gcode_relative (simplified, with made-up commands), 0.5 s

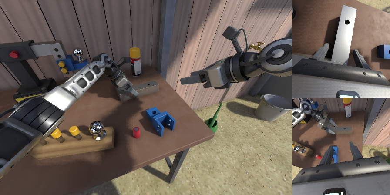R 453 -191 210, 67 47 -57, 58 -82 0, 51. L 637 8 43, 18 -55 -82, -95 -31 0, 77. Base. Camera 124 -9 418, 76 -8 -65, -11 -99 0

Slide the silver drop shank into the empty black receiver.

T2 G91 G1 X1.5 Y-5.4 Z-14.4
